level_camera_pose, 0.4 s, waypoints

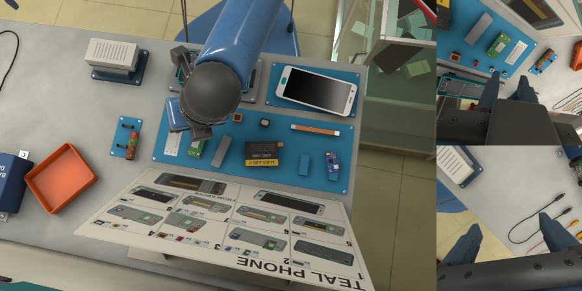R -499 574 420, 1 100 -10, -63 -7 -78, 94. L -117 647 221, -31 94 13, -94 -28 -22, 32. Base. Camera 1620, -9 96 26, 100 9 0
R375643355501600490437493422094 L471662305469594513406472478032 B500500500

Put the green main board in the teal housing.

L470669305457588521422452540032
